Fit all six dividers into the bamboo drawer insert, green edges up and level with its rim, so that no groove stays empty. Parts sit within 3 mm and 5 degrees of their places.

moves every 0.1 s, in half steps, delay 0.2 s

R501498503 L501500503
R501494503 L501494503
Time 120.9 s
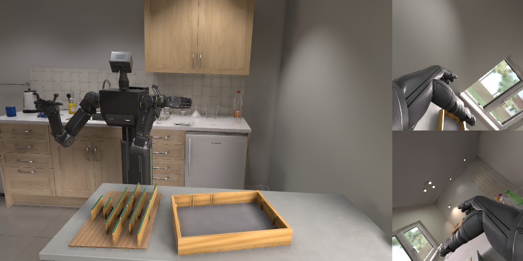C514 R325550561582484446443473422081t513490603i518589604m503590605r489590602l476588586e292622650 L484544559546497411411500454081t513510603i518411604m503410605r489410602l476412586e422617601

R501480503e499482497 L501480503e500482500
R501460503e499464497 L501460503e499462497
R501440503e499446493 L501442503e500444496
R503432504e500438491 L503432504e501436494
R503432504e499438493 L503432504e501436494
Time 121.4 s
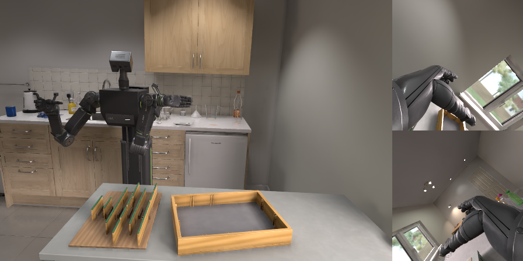C514 R325548561582484446443473422081t513490603i518589604m503590605r489590602l476588586e292620650 L484541559546497411411501454081t513510603i518411604m503410605r489410602l476412586e423615600

R502438501e499440497 L502438501e501440498
R502446501e501442503 L502446501e500446504
R501458503e501450510 L501458503e498456512
R501474503
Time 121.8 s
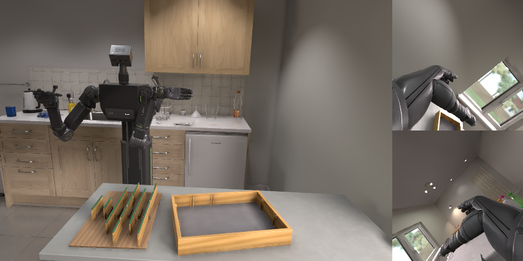C514 R325538561582484446443473422081t513490603i518589604m503590605r489590602l476588586e292611649 L484531559546497411411500454081t513510603i518411604m503410605r489410602l476412586e423605599

hold
hold
hold
hold
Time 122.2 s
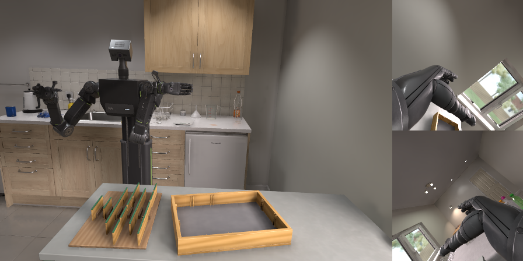C514 R325533561582484446443473422081t513490603i518589604m503590605r489590602l476588586e292605650 L484526559546497411411500454081t513510603i518411604m503410605r489410602l476412586e422600601

B502501503
B505503510
B510507519
B515510527
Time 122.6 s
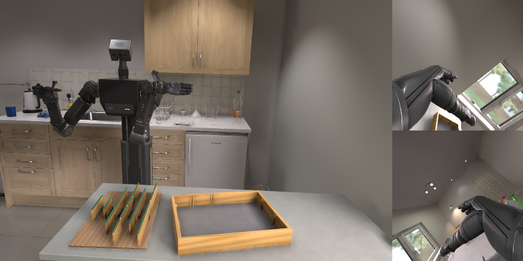C514 R325533561582484446444473422081t513490603i518589604m503590605r489590602l476588586e292604650 L485526559546497411411500454081t513510603i518411604m503410605r489410602l476412586e423599601

B520513536
B523516544
B527520552
B531523558
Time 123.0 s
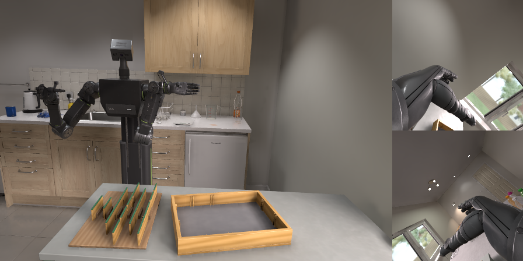C514 R336533550586484452449473418081t513490603i518589604m503590605r489590602l476588586e297604637 L495526560552497415415500448081t513510603i518411604m503410605r489410602l476412586e431599597

B534525565
B537527570
B539529576
B541531580
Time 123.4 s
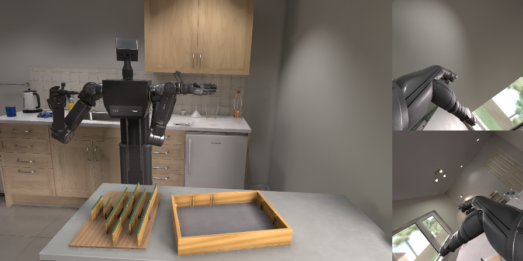C514 R365533530593484467463473411081t513490603i518589604m503590605r489590602l476588586e312604609 L520526565565497424424501435081t513510603i518411604m503410605r489410602l476412586e451599592

B543532583
B545533585
B545534587
B545535588
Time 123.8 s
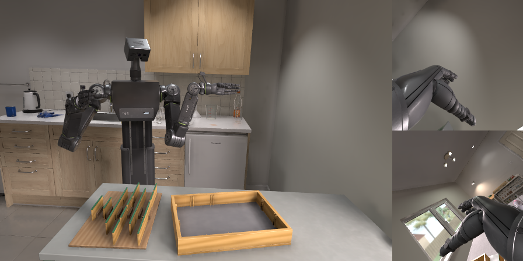C514 R409533510598484488484473405081t513490603i518589604m503590605r489590602l476588586e340604575 L552526579581497441441501419081t513510603i518411604m503410605r489410602l476412586e478599589

B545535587
B545534586
B543533584
B542531581
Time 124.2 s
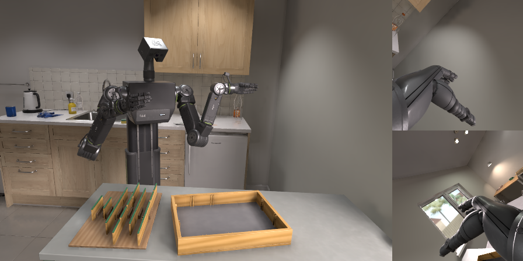C514 R462533499598484513508473404081t513490603i518589604m503590605r489590602l476588586e378604546 L583526602593497463463501407081t513510603i518411604m503410605r489410602l476412586e509599594

B540530577
B538528573
B535526567
B532523561
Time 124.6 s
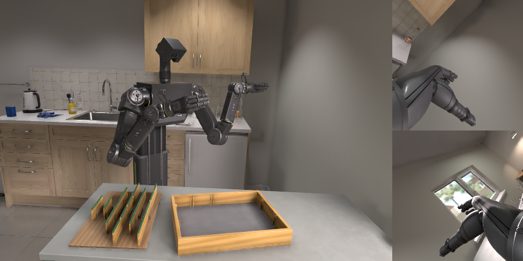C514 R512533502592484535530473409081t513490603i518589604m503590605r489590602l476588586e420604528 L607526630599497485485501401081t513510603i518411604m503410605r489410602l476412586e536599605

B528520554
B524517547
B520514539
B517511530
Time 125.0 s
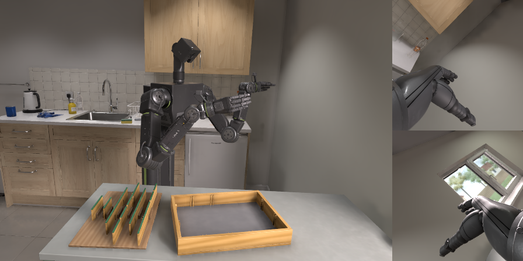C514 R549533512585484551546473415081t513490603i518589604m503590605r489590602l476588586e454604521 L620526655600497503503500400081t513510603i518411604m503410605r489410602l476412586e555599617

B512508522
B507505513
hold
hold
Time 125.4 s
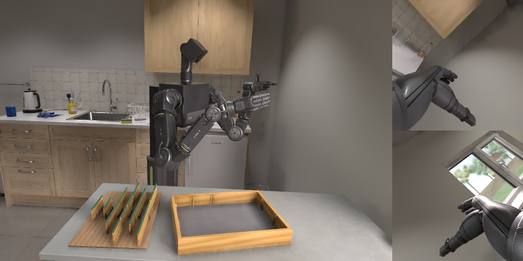C514 R568533520579484559554473420081t513490603i518589604m503590605r489590602l476588586e472604520 L625526669599497512512500401081t513510603i518411604m503410605r489410602l476412586e563599625

hold
hold
hold
hold
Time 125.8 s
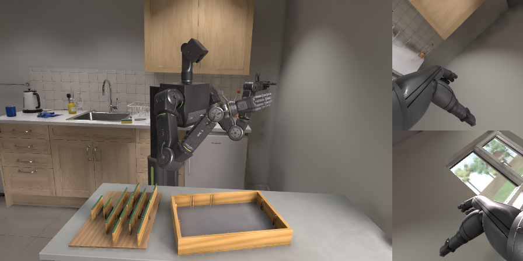C514 R569533521579484559554473420081t513490603i518589604m503590605r489590602l476588586e474604520 L624526670599497513513500401081t513510603i518411604m503410605r489410602l476412586e564599626

hold
hold
hold
hold
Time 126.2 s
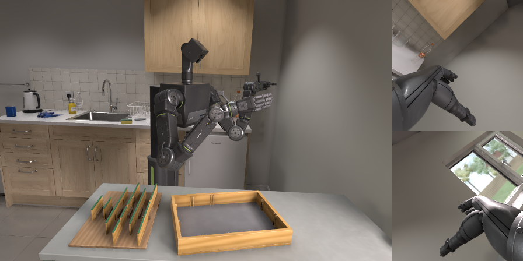C514 R569533521579484559554473420081t513490603i518589604m503590605r489590602l476588586e474604520 L625526670599497513513500401081t513510603i518411604m503410605r489410602l476412586e564599626

hold
R473508503490500506500t500504501i500496501m500496500r500496500l500497502
R442520502480498512500t500509501i500491501m500491500r500491500l500493504
R402538498466496520500t500510501i500488501m500488500r500488500l500491504
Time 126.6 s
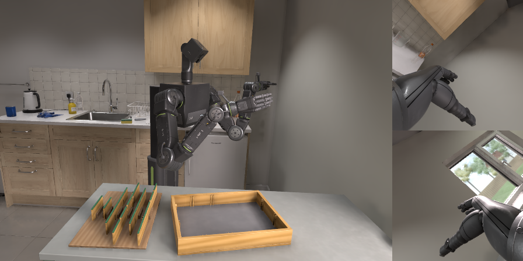C514 R569533521579484559554473420081t513490603i518589604m503589605r489590602l476588586e474604520 L625526670599497513513500401081t513510603i518411604m503410605r489410602l476412586e564599626

R375550495455494528500t500513500i500488500m500488500r500488500l501490504
R362560492446492532500t500511500i500489500m500488500r500488500l501491502e275392460
R362564492442490534500t500511500i500489500m500488500r500488500l500490501e293396490
R366566490440488533500t500513500i500489500m500488500r500488500l500487500e337434531
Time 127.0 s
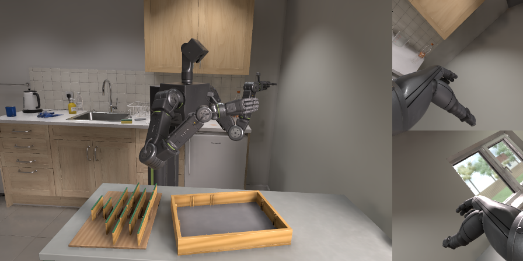C514 R555540520579503561558466426059t513503605i518574606m503576605r490575602l477577591e455599514 L625526670599497513513500401081t513510603i518411604m503410605r489410602l476412586e564599626

R368570486439488535500t500512500i500488500m500488500r500488500l500487500e380478559
R366574478437486536500t500510500i500489500m500488500r500489500l500489500
R361582473435486535500t500508500i500494500m500495500r500495500l500494500
R360586468432486536500t500503500i500496500m500496500r500496500l500497500
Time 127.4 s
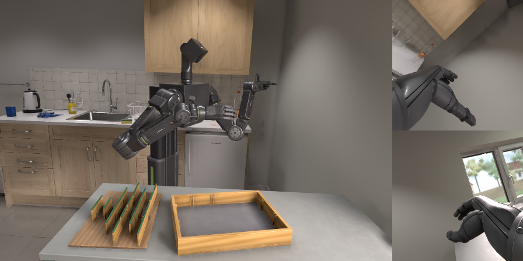C514 R534551517573535558568457441030t513518605i518560606m503560605r490560602l477561591e427588516 L624526670599497513513501401081t513510603i518411604m503410605r489410602l476412586e564599626

R360592463432486536500t500500499m500499500
R363594458432486536500t501506498i500495499m500497499e441496573
R367598456431486537500t500502500i500499500m500499500e424466570
R371600451431486537500t500504499i500498499m500499499e419452567
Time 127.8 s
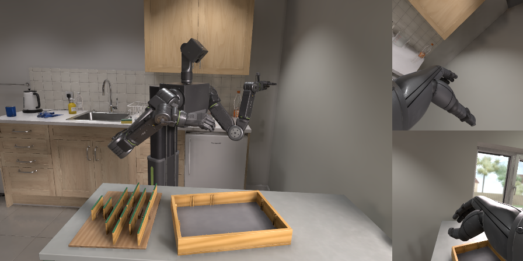C514 R513566511561565545579453461020t513522604i518554606m503555605r490555602l477557591e418593529 L624526670599497513513501401081t513510603i518411604m503410605r489410602l476412586e564599626

R375602449431488537500t500508498i500496498m500497499e425448568
R377606445432488536500t500499501i500502500m500500501e443466569
R381610443431490537500i500503501m500501501e462484568
R385614439431490537500e476498567
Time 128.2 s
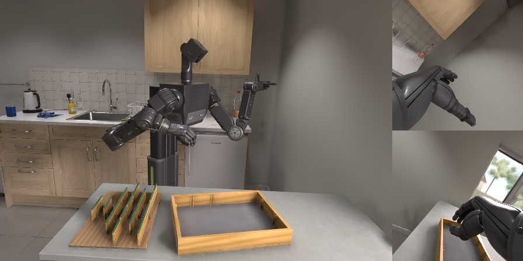C514 R493582502545587520589458482010t513529603i518550604m503553604r490555602l477556591e407588540 L624526670599497513513501401081t513510603i518411604m503410605r489410602l476412586e564599626

R392616435431492537500
R398620432433494538500
R405624429434496541500
R415624426437498543500e513530542
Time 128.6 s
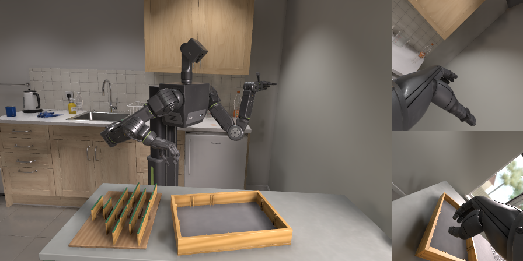C514 R476599492528595489596471500017t513524605i518554605m503554605r490555602l477556591e402587551 L624526670599497513513501401081t513510603i518411604m503410605r489410602l476412586e564599626

R426622427442500543500
R443606434454502538500
R459586445464504532500
R476556466476502523500
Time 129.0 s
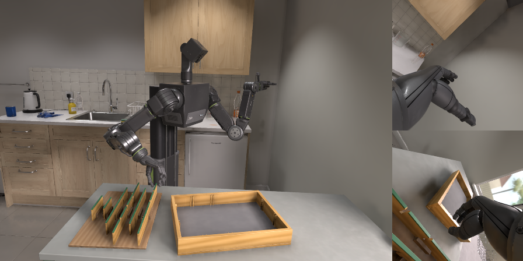C514 R463618479509591459600493507017t513524605i518554605m503554605r490555602l477556591e403591557 L624526670599497513513500401081t513510603i518411604m503410605r489410602l476412586e564599626

R487530482
hold
hold
hold
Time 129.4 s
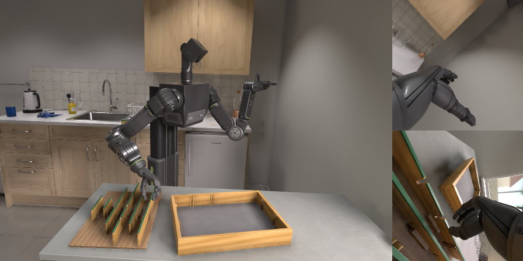C514 R459627473498585448600505506017t513524605i518554605m503554605r490555602l477556591e405593558 L624526670599497513513501401081t513510603i518411604m503410605r489410602l476412586e564599626

hold
hold
R498498503
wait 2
R497512505500502500500
R497526505
R497542505
R498548503
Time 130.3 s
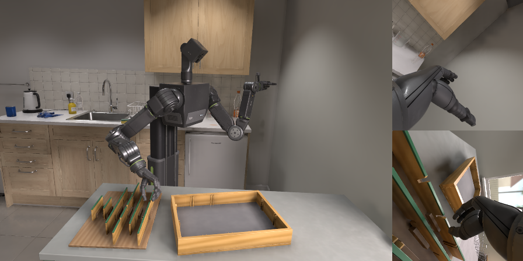C514 R459627473498585447600506506017t513524605i518554605m503554605r490555602l477556591e405593558 L624526670599497513513501401081t513510603i518411604m503410605r489410602l476412586e564599626

R498544503
R499536502
R499524502
R499516502
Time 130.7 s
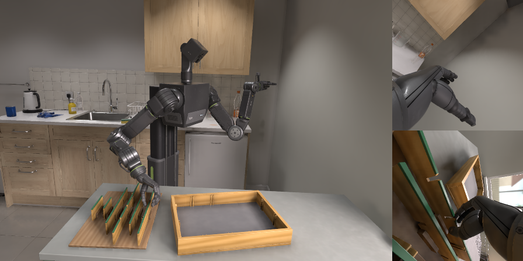C514 R458634473497585447600506505017t513524605i518554605m503554605r490555602l477556591e407595560 L624526670599497513513501401081t513510603i518411604m503410605r489410602l476412586e564599626

hold
hold
hold
Rt500504500i500497500m500497500r500497500l500498500
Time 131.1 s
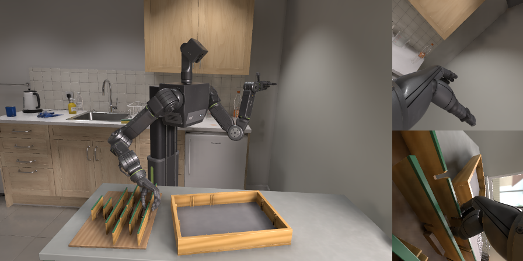C514 R458637473497585447600506505017t513524605i518554605m503554605r490555602l477556591e408596560 L624526670599497513513501401081t513510603i518411604m503410605r489410602l476412586e564599626

Rt500506500i500495500m500495500r500495500l500496500
Rt500506500i500494500m500495500r500494500l500496500
Rt500506500i500494500m500494500r500494500l500496500
Rt500506500i500498500m500494500r500494500l500496500
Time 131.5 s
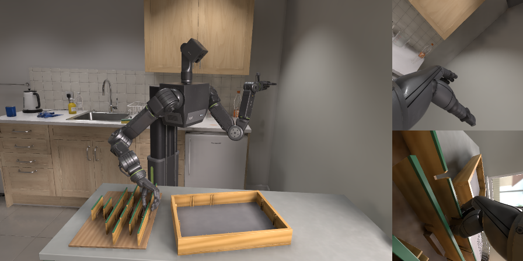C514 R458637473497585447600506505010t513528605i518551606m503551606r490551602l477554591e408596560 L624526670599497513513500401081t513510603i518411604m503410605r489410602l476412586e564599626

Rt500506499i500499499m500494499r500494500l500496500
Rt500503499i500495499m500499499r500494500l500493500
R499498502t500508497i500492498m500499499r500497499l500493500
R499494502
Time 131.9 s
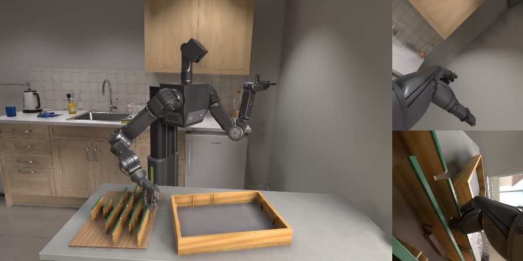C514 R459637473497585447600506505004t513532605i517550606m503546606r489544603l477549592e408596560 L625526670599497513513500401081t513510603i518411604m503410605r489410602l476412586e564599626

R499484502t500509497m500498499r500498499l500497500
R496468503
R496446503t500507498r501498499
R498428503i500497499r501497499
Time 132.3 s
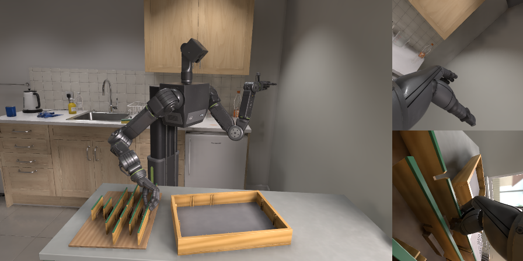C514 R459637473497585447600506505002t513532605i518549606m503546605r489544603l477542592e407596560 L625526670599497513513501401081t513510603i518411604m503410605r489410602l476412586e564599626

R501422503t500506498
R501424503m500499500r500499499
R501440503t500507498i499496499
R499456502t500508498i499495499
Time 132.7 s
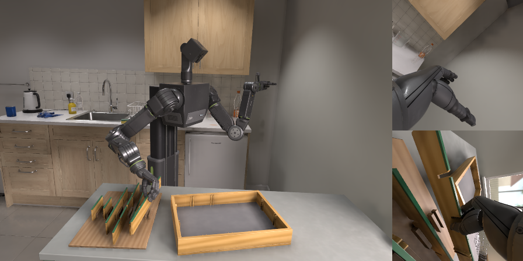C514 R458626473497585447600506505002t513532605i518547606m503545605r489542603l477542592e405593559 L624526670599497513513501401081t513510603i518411604m503410605r489410602l476412586e564599626

R501474503t500508497
R499486502i500495498m500498499
Rt499507497i500494498
hold
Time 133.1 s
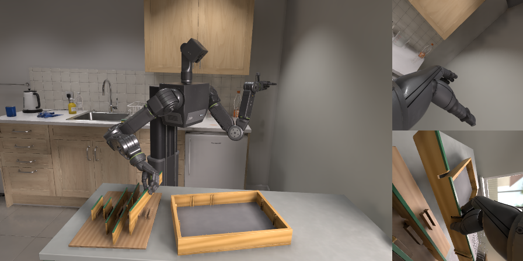C514 R458620473497585447600506505001t513533605i517548606m503546606r489543602l477542592e403591558 L624526670599497513513501401081t513510603i518411604m503410605r489410602l476412586e564599626

hold
R514494503498488499500
R531490506498474499500
R553488507498456499500
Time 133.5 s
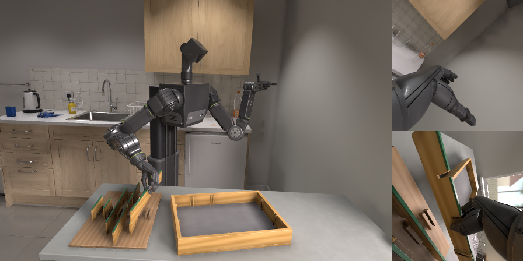C514 R458620473497585447600506505001t513532605i518547606m503545605r489543602l477542592e403591557 L624526670599497513513501401081t513510603i518411604m503410605r489410602l476412586e564599626

R569486508501442498500
R582486509501432498500
R588486510501426498500
R591488509501424498500e519464396
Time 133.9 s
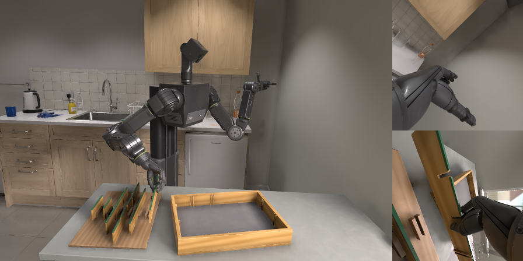C514 R467618474510585448596506527001t513532605i518547606m503545605r489543602l477542592e404589552 L624526670599497513513500401081t513510603i518411604m503410605r489410602l476412586e564599626

R594490509501424498500e523454389
R594492509500422500500e526434379
R594494509500422500500e538430377
R594496509500422500500e550416372
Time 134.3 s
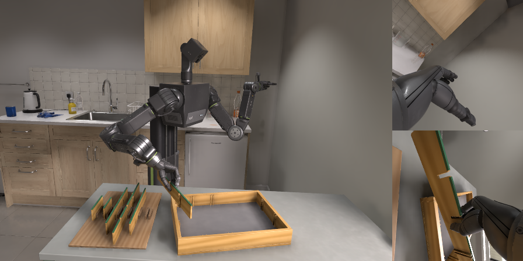C514 R482617475530585456578505562001t513532605i518547606m503545605r489543602l477542592e406585537 L624526670599497513513501401081t513510603i518411604m503410605r489410602l476412586e564599626

R594498509501422498500e566412372
R594500509501424498500
R592502508501428498500
R578502504500438500500
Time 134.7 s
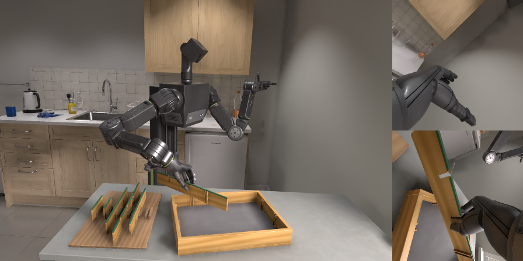C514 R497617477545585473546505589001t513532604i518547606m503545605r489543602l477542592e413573518 L624526670599497513513501401081t513510603i518411604m503410605r489410602l476412586e564599626

R558500498498448499500
R543498497498458499500e572512465
R538500501498464499500e565534477
R541502504500468500500e563518478
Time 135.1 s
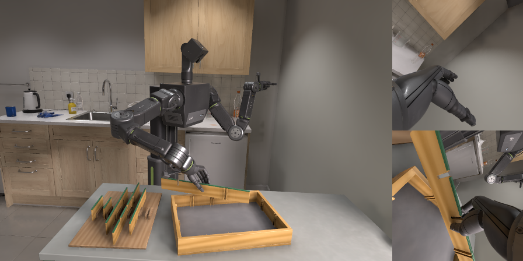C514 R510618478552585490514504599001t513532604i518547606m503545605r489543602l477542592e427561502 L625526670599497513513501401081t513510603i518411604m503410605r489410602l476412586e564599626

R540504506500470500500t498506499i500496499m501499500r501500500e563494473
R540504506500472500500t498506498i500496498e562476470
R535502503498474499500t499507498e559466471
R530502503498474499500t499508497e561460472
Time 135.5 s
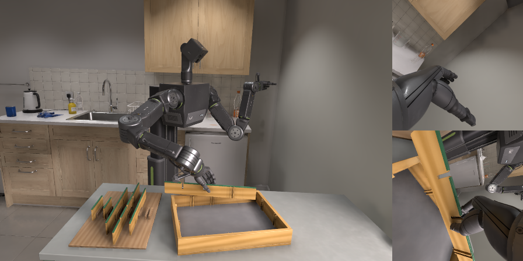C514 R516619478553585499496503600002t513532605i518547606m503546606r490544602l477542592e437565498 L624526670599497513513501401081t513510603i518411604m503410605r489410602l476412586e564599626

R529502502498474499500e565456474
R530504503499474502500m500498499e576452474
R533506502499472502500i499495499e583450478
R536508502499472502500e593448481
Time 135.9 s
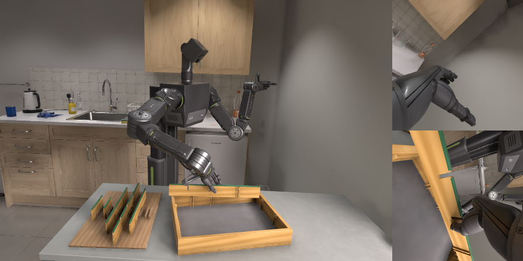C514 R521620479553584507482503598001t513533605i518547606m504546606r490544603l477542592e446559494 L624526670599497513513501401081t513510603i518411604m503410605r489410602l476412586e564599626

R534510501497472501500e597448485
R523506499497480501500e576460492
R513500498e548474497
R503498499
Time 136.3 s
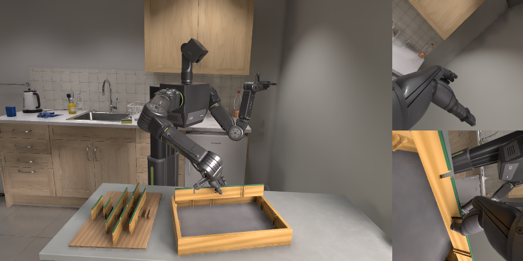C514 R527622479551584515467503594001t513533605i517547606m504546606r490544603l477542592e459552491 L624526670599497513513501401081t513510603i518411604m503410605r489410602l476412586e564599626

hold
hold
hold
Rt500507498
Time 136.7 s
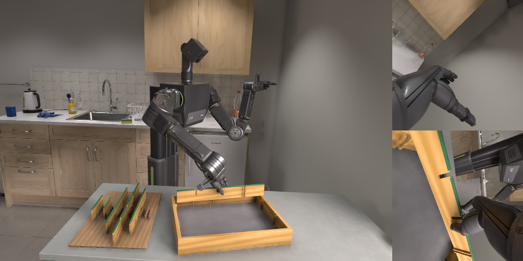C514 R528622479551585516464504593001t513532605i517547606m504546606r490544603l477542592e464548490 L624526670599497513513501401081t513510603i518411604m503410605r489410602l476412586e564599626

hold
hold
hold
R500496504
hold
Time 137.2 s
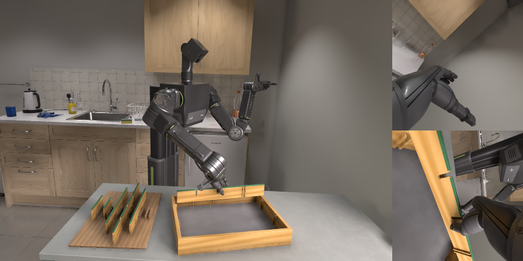C514 R528622479551585516464504593001t513532605i517547606m504546606r490544603l477542592e465548490 L624526670599497513513501401081t513510603i518411604m503410605r489410602l476412586e564599626

hold
R498498503
R498498503
hold
R496500503500502500500
R494504499505506498500
R492506498506508497500
R494504499506508497500
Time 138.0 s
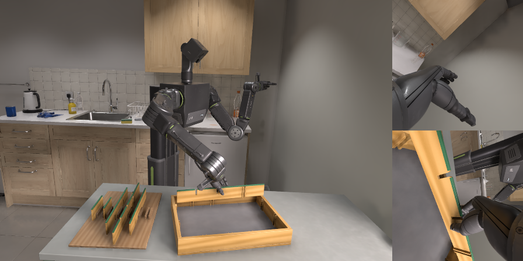C514 R528622479551585516465504594001t513532605i517547606m504546606r490544603l477542592e464548490 L624526670599497513513501401081t513510603i518411604m503410605r489410602l476412586e564599626

R496502500
R498504503
R498508503
R498510503
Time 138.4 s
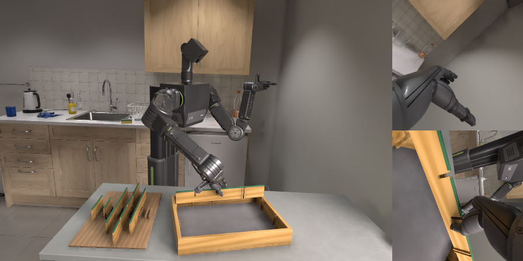C514 R527623478552584517468501595001t513532605i517547606m504546606r490544603l477542592e464550490 L624526670599497513513501401081t513510603i518411604m503410605r489410602l476412586e564599626

R499512502t501507498i500496498r499499500
R498512503
R498510503
R498508503499500502500
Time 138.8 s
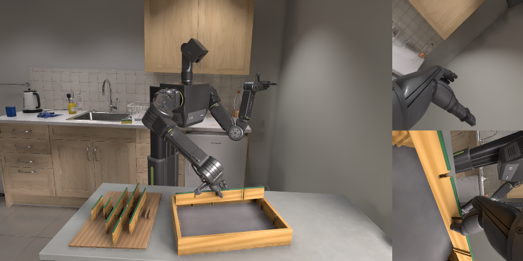C514 R527625478553583517469501595001t513532605i518547606m504546606r489544603l477542592e464550490 L624526670599497513513501401081t513510603i518411604m503410605r489410602l476412586e564599626

R501508503498500503500
R501508503
R501506503498500503500
hold
